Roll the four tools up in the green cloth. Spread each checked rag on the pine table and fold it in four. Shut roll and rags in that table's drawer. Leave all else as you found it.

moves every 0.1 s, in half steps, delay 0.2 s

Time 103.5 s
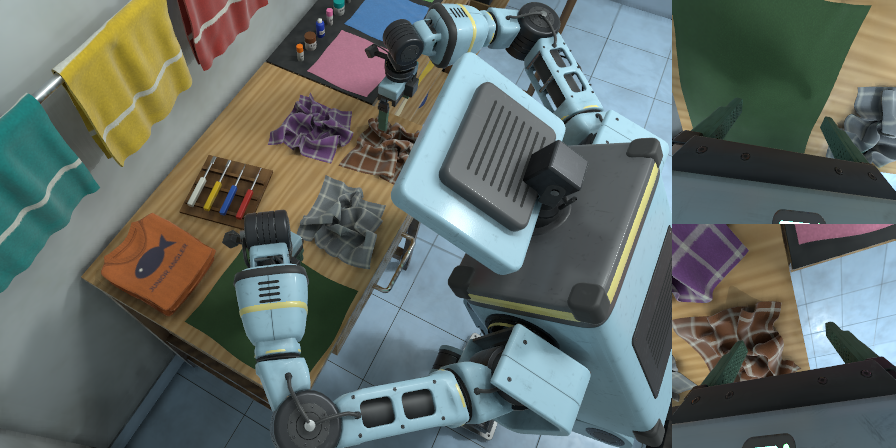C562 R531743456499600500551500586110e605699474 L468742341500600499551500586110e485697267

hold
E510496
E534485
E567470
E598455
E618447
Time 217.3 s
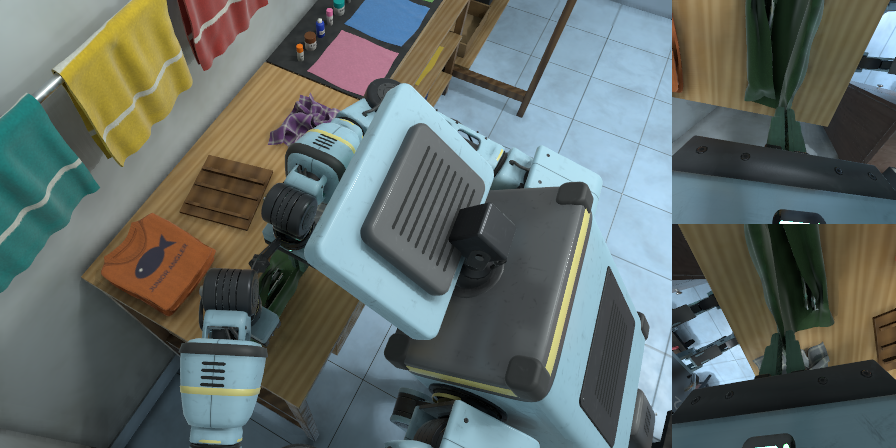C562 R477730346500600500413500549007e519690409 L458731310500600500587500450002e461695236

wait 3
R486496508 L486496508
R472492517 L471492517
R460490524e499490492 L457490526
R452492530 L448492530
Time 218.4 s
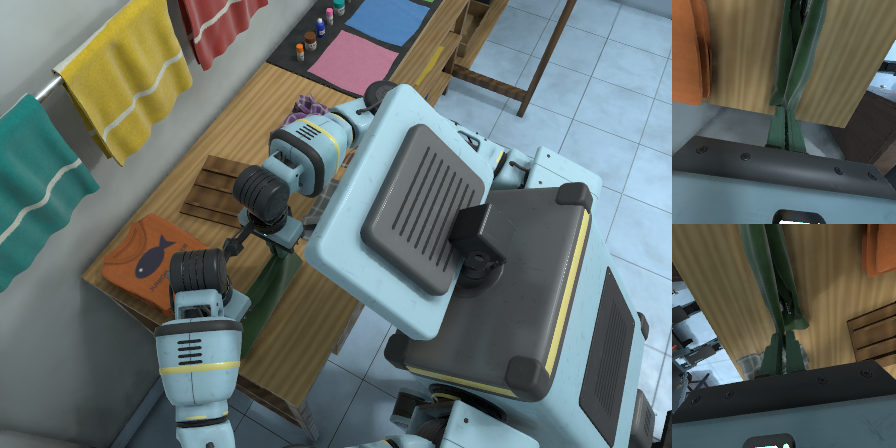C562 R464728354503600498413503549007e517690406 L443729318503600498587497450002e459693247

R462522523497500493500 L460522522497500493500
R465526520495500494500e493510490 L462528523497500493500e498496540
R470532516495500494500e487522480 L465534520495500494500
R474534516497500493500 L469532518496500495500
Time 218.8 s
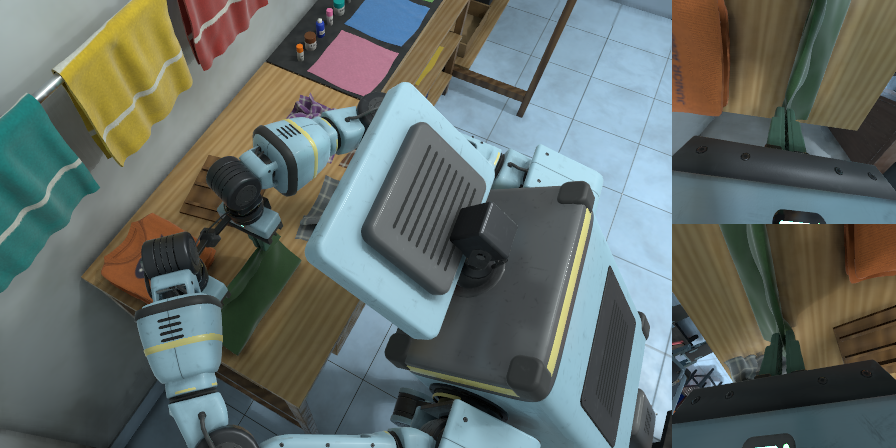C562 R455734359509599494414511549007e515693402 L433735324510599494586489451002e458694257

R477538512497500493500 L474538516495500494500
R481540511495500494500 L478540514495498494500
R486536508495500494500 L483536510497498493500
R490526507495500494500 L486526508497500493500
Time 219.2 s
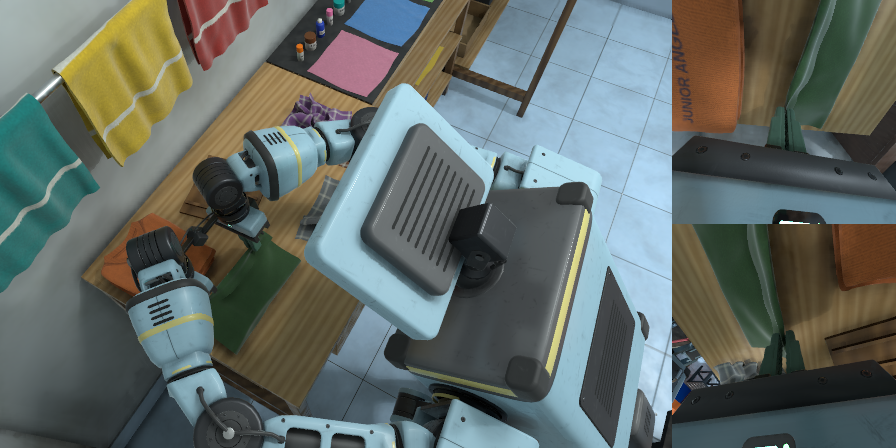C562 R450741362515599491414517548007e512699397 L428742327514599491586483452002e458697266

R495514502 L494514505
hold
L502500499500500500500
hold
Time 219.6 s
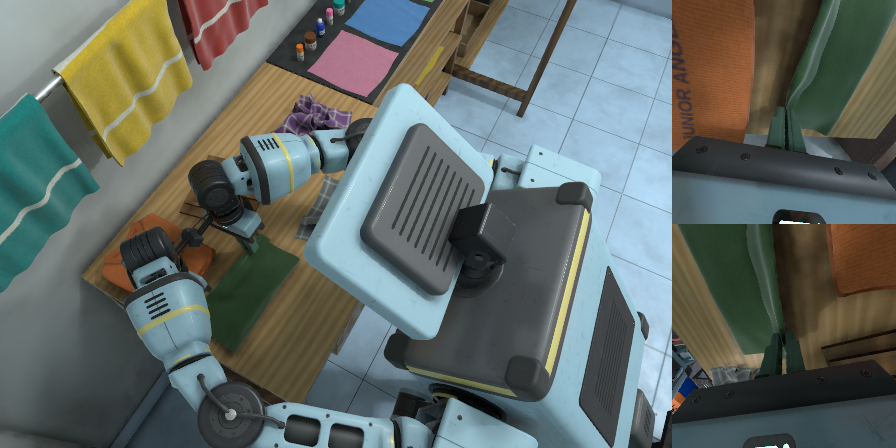C562 R449745362518598489415521548007e511702395 L427746328517598490585480452002e458699269

R500500500 L500500500
hold
R500504500 L500504500
R498510501 L498512501
R496516502 L496518502
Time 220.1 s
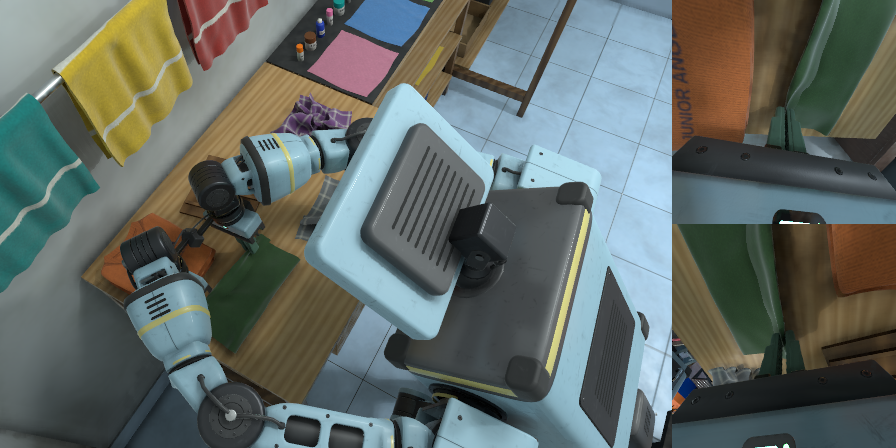C562 R449745362517598489415520548007e511702395 L427746328518598490585480452002e458700269

R496520502 L498520501
R498516501 L498516501
hold
hold
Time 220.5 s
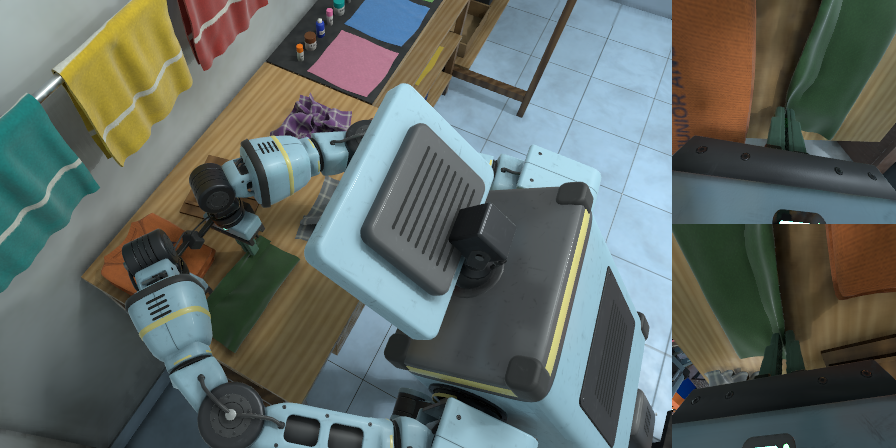C562 R448749363518598489415521548007e511704395 L426750329518598490585479452002e457702269

hold
hold
R498500501500500500508 L500500500500500500510
R496498502500500500517 L498498501500500500518
R496496502 L496496502
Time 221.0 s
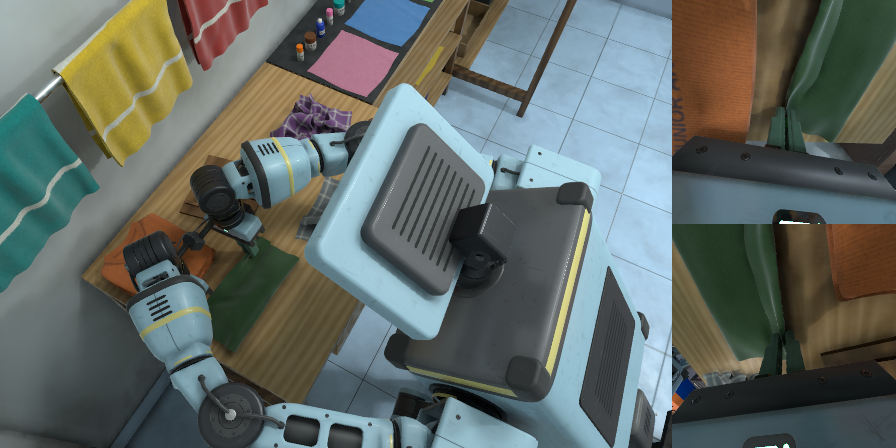C562 R448749363517598489415521548011e511704395 L426750329518598490585480452008e457702270

R496494502500500500507 L496494502500500500507
R498484501503500501500 L499484503
R500472500503500503507 L499472503501500502507
R499466498502500504500 L501464502502500505500
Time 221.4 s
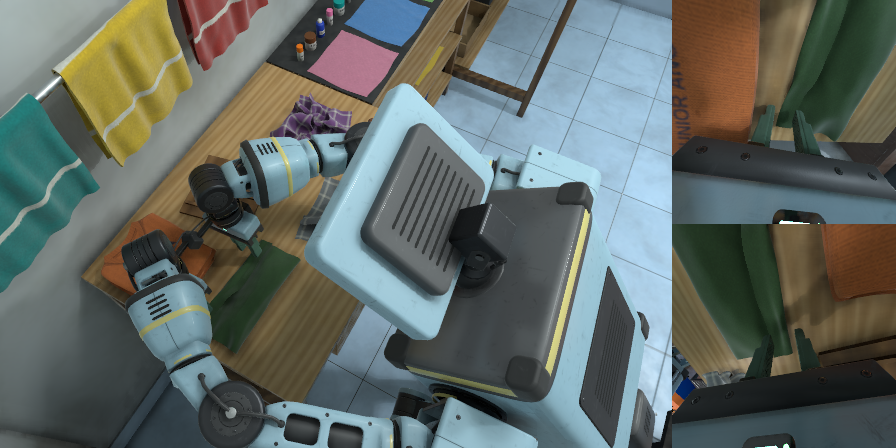C562 R448747363517598490415520548031e510703393 L425748329518598490585479452027e458701271

R499468498502500504507 L503466501502500505506e503474492
R501476493502500505500 L509478500502500505500
R510486487505500506508 L519488498505500506507
R519494478505500506500 L532494494505500506500
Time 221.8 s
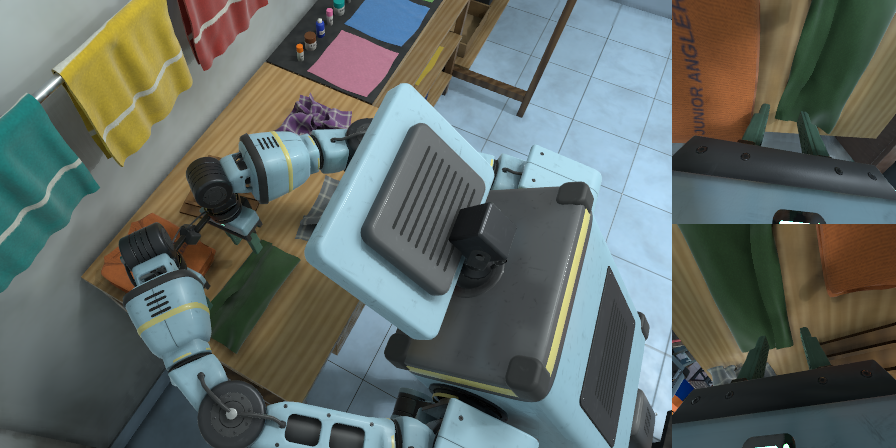C562 R448740362514599492414516549045e511699394 L426741329514599491586484452040e458696269

R527494473504500509508 L545492489505500506506
R534494467504500509500e511486530 L555492486506500508500
R536494467505500506507 L559494485504500509507
R536496467505500506500 L554496485503500507500e503492457
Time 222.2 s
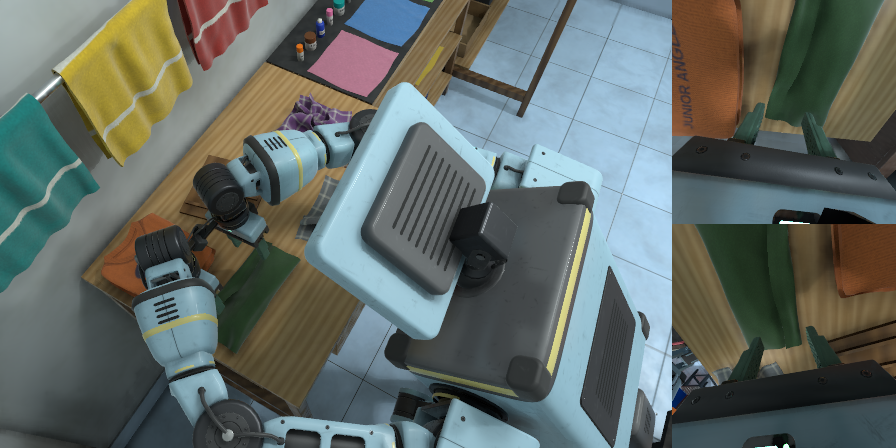C562 R452739358508600495413510549061e513697400 L434740328509599495587490451053e458696258

R531496471503500507508 L549498487505500506506e502492464
R523498479503500507500 L537498490505500506500e504494470
R515498485503500507500 L524498494504500505500
R508498492 L510498498
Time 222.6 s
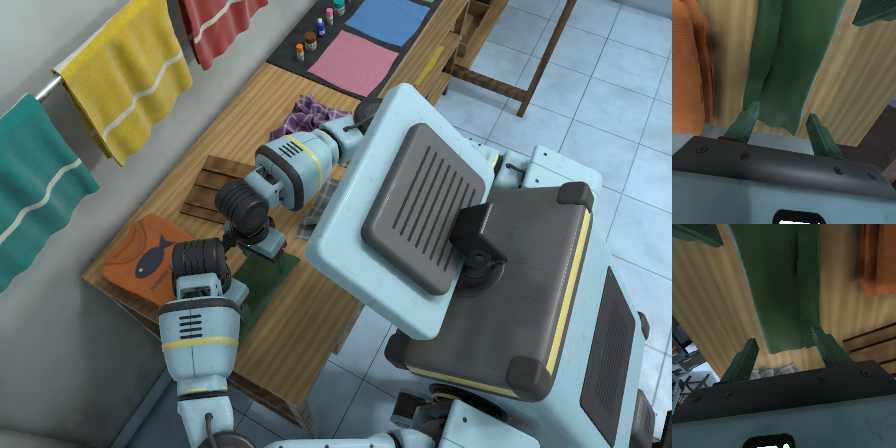C562 R460738350502600499413502549076e515695403 L446740325501600499587498451066e458695250

L504500498500500500500
L500502500
hold
hold
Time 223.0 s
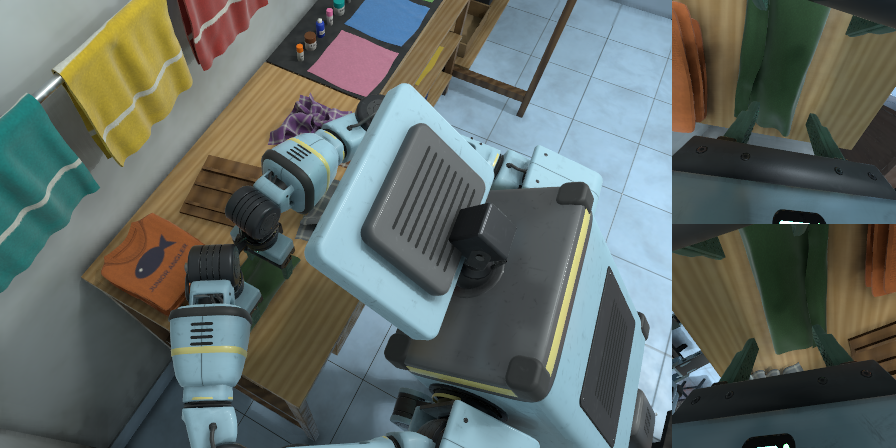C562 R461738349500600500413500549076e515695403 L448739324500600500587500451066e459694249

hold
R500508500500500500495 L500506500
R501516497 L500514500
R504524498500500500496 L500522500
R505528498 L500528500500500500497
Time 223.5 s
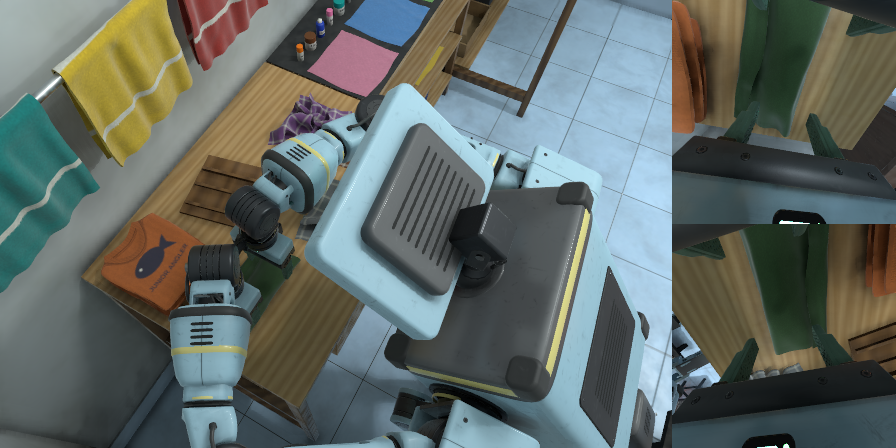C562 R461739349500600500413500549071e515696403 L448740324500600500587500451066e458695249

R505528498500500500496 L500528500500500500497
R505528498 L500526500500500500497
R505522498500500500495 L500522500
R505518498 L502520499500500500497
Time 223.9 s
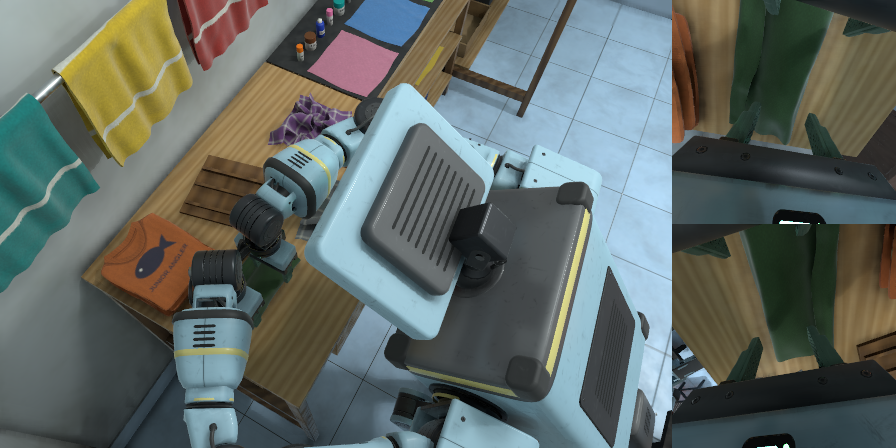C562 R462746349500600500413500549063e515699405 L448747324500600500587500451060e458698248

R503516497500500500495 L504518498
R503516497 L504516498500500500496
R504512498500500500495 L504514498
R504510498 L504512498500500500496
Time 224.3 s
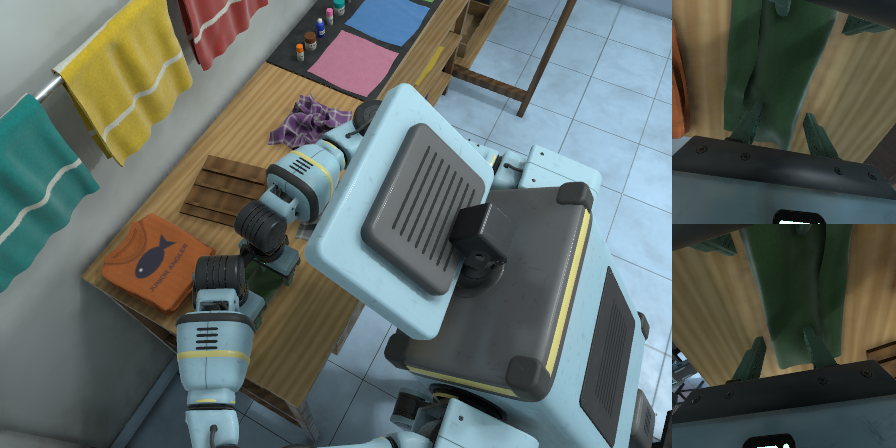C562 R463749348500600500413500549053e514701405 L448750324500600500587500451053e458700248

R502508499500500500496 L504508498
R502506499 L502506499
R502504499
L500502500
